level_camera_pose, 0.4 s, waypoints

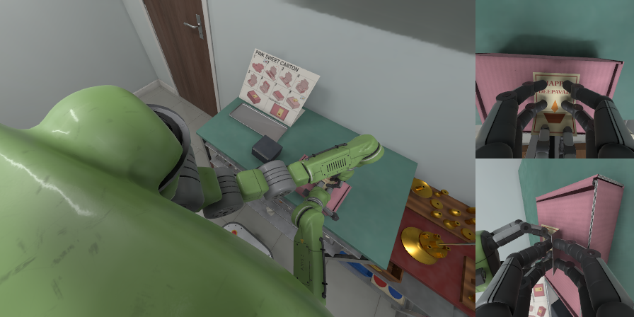R 362 660 227, 58 56 58, -40 83 -40, 0, tips 19 -7 146, 18 5 146, -18 5 146, -18 -7 147. L 403 673 275, 1 100 1, 73 0 -69, 23, tips 19 19 146, 18 -20 146, -18 -20 146, -18 19 146. Base. Camera 1563, 0 87 49, 100 0 0
R590665307558556558460583460000t500500500i500500500m500500500r500500500 L601668319501600501573500431023t500500500i500500500m500500500r500500500 B500500500

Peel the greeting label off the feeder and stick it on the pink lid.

R591665307558556558460583460000t500508496i500489494m500486493r500514493 L600671319500600500573500431024m500499501r500502501
